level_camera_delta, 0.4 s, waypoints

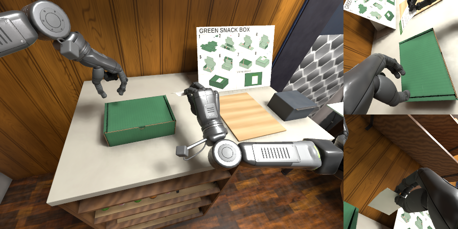R 70 293 407, -25 31 92, -9 -95 30, 0, tips 15 42 124, 24 52 125, 6 53 124, -10 43 56, -22 41 51. L -181 293 402, -7 100 -5, -81 -8 -58, 35, tips 15 -22 125, 23 -72 126, 6 -72 125, -10 -40 66, -21 -39 60. Base. Head -14 34. Camera 446, 3 69 72, 100 -4 0

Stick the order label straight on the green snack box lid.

R398502477500500500500t502518492i497489495m500492495r500499500l500500500 L500500500500500500501t500501500i500500500m500500500r500500500l500500499 B500500500
